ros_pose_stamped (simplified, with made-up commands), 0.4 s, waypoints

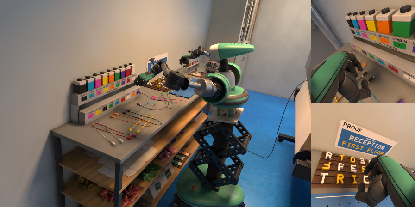R 490 -339 227, 24 11 -96, 89 -42 17, 12, tips 17 28 107, 17 66 108, 6 43 75, -10 41 66, -22 39 60. L 560 273 183, 33 -1 -94, -42 -90 -14, 13, tips 17 -27 106, 17 -67 108, 6 -43 74, -10 -40 66, -21 -39 60. Base. Camera -266 1698 756, 40 -83 -39, -88 -47 9
right_pose: {position: {x: 0.4904, y: -0.3391, z: 0.2274}, orientation: {x: 0.832, y: 0.539, z: 0.132, w: 0.019}}
right_gripper: {position: 0.0121}
right_thumb: {thumb_x: 0.0171, thumb_y: 0.0276, thumb_z: 0.1066}
right_index: {index_x: 0.0173, index_y: 0.0662, index_z: 0.1079}
right_middle: {middle_x: 0.0060, middle_y: 0.0432, middle_z: 0.0747}
right_ring: {ring_x: -0.0097, ring_y: 0.0405, ring_z: 0.0662}
right_little: {little_x: -0.0215, little_y: 0.0389, little_z: 0.0597}
left_pose: {position: {x: 0.5596, y: 0.2734, z: 0.1825}, orientation: {x: -0.960, y: 0.224, z: -0.164, w: 0.033}}
left_gripper: {position: 0.0130}
left_thumb: {thumb_x: 0.0172, thumb_y: -0.0270, thumb_z: 0.1063}
left_index: {index_x: 0.0172, index_y: -0.0669, index_z: 0.1078}
left_middle: {middle_x: 0.0064, middle_y: -0.0432, middle_z: 0.0738}
left_ring: {ring_x: -0.0096, ring_y: -0.0402, ring_z: 0.0657}
left_little: {little_x: -0.0215, little_y: -0.0388, little_z: 0.0596}
base: {forward: 0.0000, left: 0.0000, turn_left: 0.000}

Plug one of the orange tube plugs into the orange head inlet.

right_pose: {position: {x: 0.4904, y: -0.3392, z: 0.2274}, orientation: {x: 0.832, y: 0.539, z: 0.132, w: 0.019}}
right_thumb: {thumb_x: 0.0171, thumb_y: 0.0275, thumb_z: 0.1066}
right_index: {index_x: 0.0168, index_y: 0.0666, index_z: 0.1076}
right_middle: {middle_x: 0.0060, middle_y: 0.0432, middle_z: 0.0748}
right_ring: {ring_x: -0.0097, ring_y: 0.0408, ring_z: 0.0662}
right_little: {little_x: -0.0205, little_y: 0.0390, little_z: 0.0597}
left_pose: {position: {x: 0.5710, y: 0.4202, z: 0.1270}, orientation: {x: -0.975, y: 0.133, z: -0.176, w: 0.004}}
left_thumb: {thumb_x: 0.0171, thumb_y: -0.0263, thumb_z: 0.1067}
left_index: {index_x: 0.0176, index_y: -0.0671, index_z: 0.1074}
left_middle: {middle_x: 0.0064, middle_y: -0.0434, middle_z: 0.0735}
left_ring: {ring_x: -0.0097, ring_y: -0.0402, ring_z: 0.0656}
left_little: {little_x: -0.0213, little_y: -0.0387, little_z: 0.0596}
